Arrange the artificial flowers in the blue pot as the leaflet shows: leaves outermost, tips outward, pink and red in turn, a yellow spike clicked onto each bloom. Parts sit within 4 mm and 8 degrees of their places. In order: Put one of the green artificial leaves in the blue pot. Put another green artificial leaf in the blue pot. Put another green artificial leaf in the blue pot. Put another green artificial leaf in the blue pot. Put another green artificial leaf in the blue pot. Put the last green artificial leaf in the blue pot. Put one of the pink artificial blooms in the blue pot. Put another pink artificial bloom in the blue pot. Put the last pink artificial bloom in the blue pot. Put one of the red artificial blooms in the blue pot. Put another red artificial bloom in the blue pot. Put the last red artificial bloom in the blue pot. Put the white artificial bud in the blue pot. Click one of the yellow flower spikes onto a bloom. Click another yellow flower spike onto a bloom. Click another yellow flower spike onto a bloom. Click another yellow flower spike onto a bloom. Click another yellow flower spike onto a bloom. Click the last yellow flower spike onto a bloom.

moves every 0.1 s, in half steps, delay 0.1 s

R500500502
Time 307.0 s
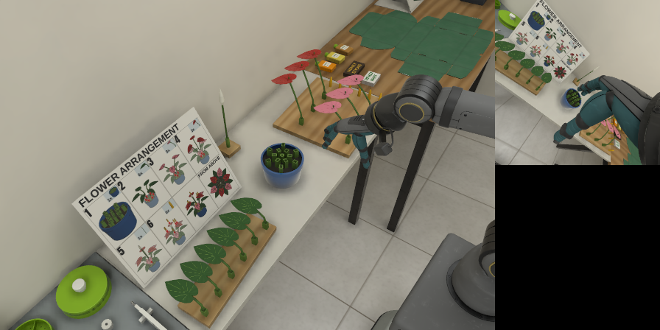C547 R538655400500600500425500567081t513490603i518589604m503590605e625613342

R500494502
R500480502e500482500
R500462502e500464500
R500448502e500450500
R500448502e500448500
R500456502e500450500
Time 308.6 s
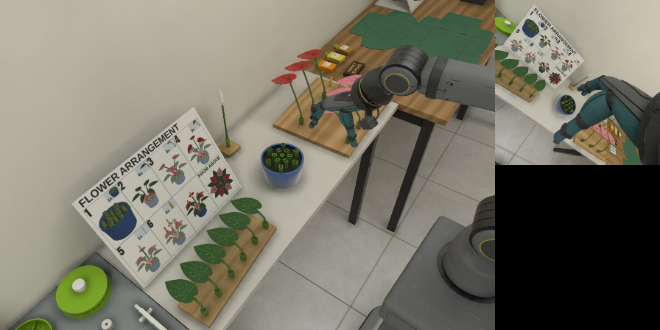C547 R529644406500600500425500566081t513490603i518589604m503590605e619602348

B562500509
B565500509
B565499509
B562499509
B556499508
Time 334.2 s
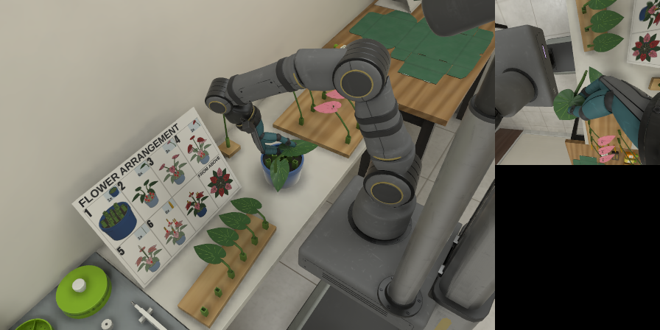C547 R514674428595526484474596505000t513534604i516544604m503544604e541605404

R564530581500584502500
R562540583498584502500
R555552586498584502500
R552564585498580502500
R539580574498566502500
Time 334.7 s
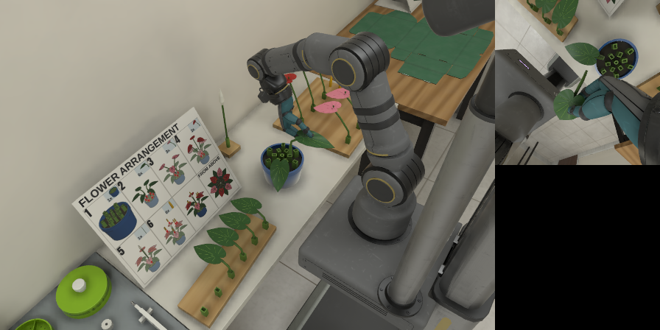C547 R526683444567526430481596518000t513534604i516544604m503544604e540609417

R525590558500546502500
R509586537500526502500
R499572522
R497546510
hold
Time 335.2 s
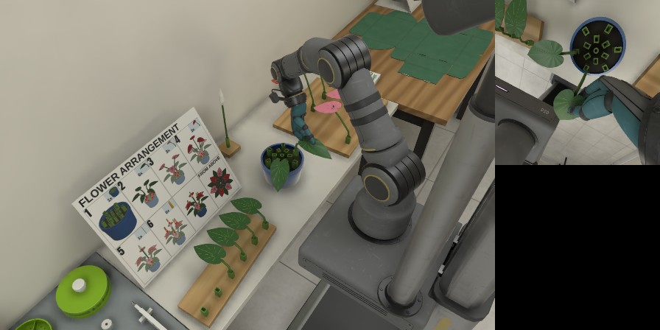C547 R528700452550526417485597521000t513534604i516544604m503544604e537617428

hold
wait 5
R500498498
hold
hold
R500500500
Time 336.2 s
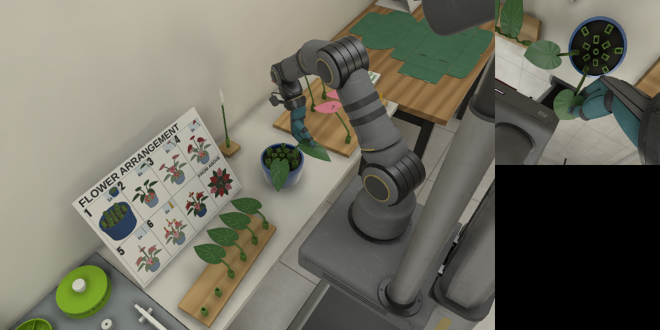C547 R528700452550527418484596521000t513534604i516544604m503544604e537617428

hold
R500502500
R500508500498500500500
R500514500496502501500
R500514500496502501500
R500512500
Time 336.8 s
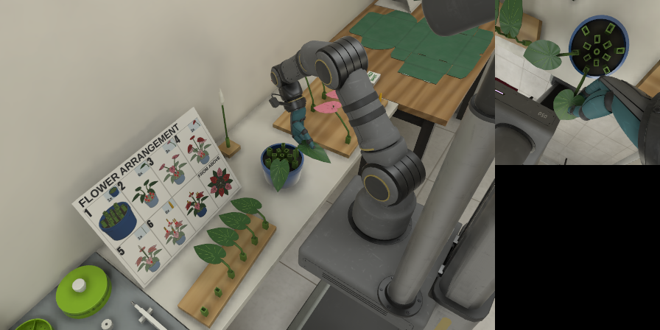C547 R528702452550525417484597520000t513534604i516544604m503544604e536618428

R500510500
R500510500
R500510500
R500510500
hold
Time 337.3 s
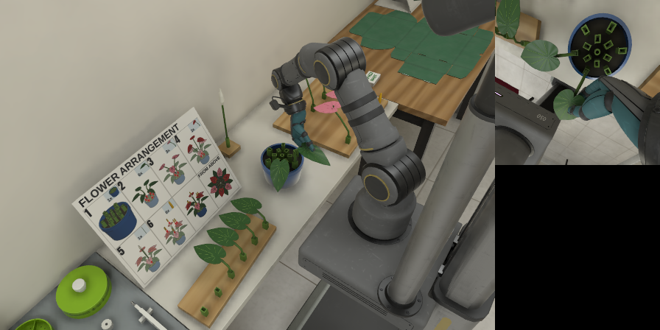C547 R528704451549525417484597520000t513534604i516544604m503544604e536620430

R500504502
hold
hold
hold
R500510500
R500522500
